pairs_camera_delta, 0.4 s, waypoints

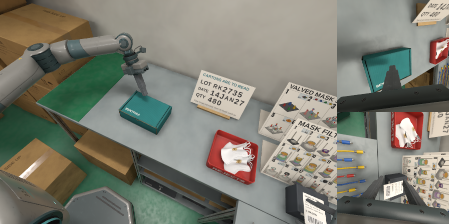R 470 345 542, 16 18 97, 51 -86 8, 71. L -124 -100 838, 26 80 54, 84 9 -54, 0. Base. Camera 750, 7 -60 -80

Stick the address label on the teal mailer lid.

R: position x=+56 y=+43 z=-14 rotation rx=+1.6 ry=-1.5 rz=-8.7 grip=+4 | L: position x=+0 y=+0 z=+0 rotation rx=+0.0 ry=-0.1 rz=+0.1 | base forward=+0 left=+0 turn_left=+0.0
